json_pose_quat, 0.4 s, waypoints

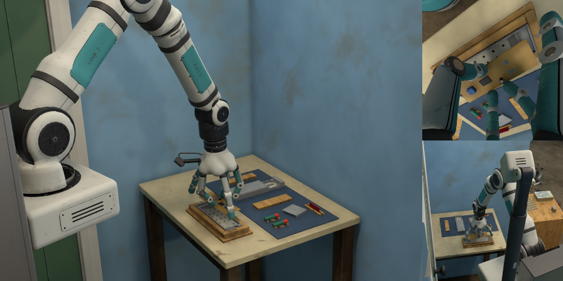R 565 21 63, 6 0 -100, 99 -16 6, 34, tips 0 -25 145, 93 -31 144, 14 20 146, -14 20 146, -89 -29 145. Camera -486 -1097 828, 63 69 -36, 72 -69 -4
{"arm": {"position": [0.565, 0.021, 0.063], "rotation": [0.021, 0.761, 0.648, 0.025], "gripper": 0.034, "thumb": [0.000, -0.025, 0.145], "index": [0.093, -0.031, 0.144], "middle": [0.014, 0.020, 0.146], "ring": [-0.014, 0.020, 0.146], "little": [-0.089, -0.029, 0.145]}}

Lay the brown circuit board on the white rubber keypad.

{"arm": {"position": [0.555, 0.014, 0.055], "rotation": [0.001, 0.789, 0.614, 0.001], "gripper": 0.019, "thumb": [0.000, -0.020, 0.143], "index": [0.094, -0.030, 0.143], "middle": [0.012, 0.016, 0.144], "ring": [-0.012, 0.016, 0.144]}}
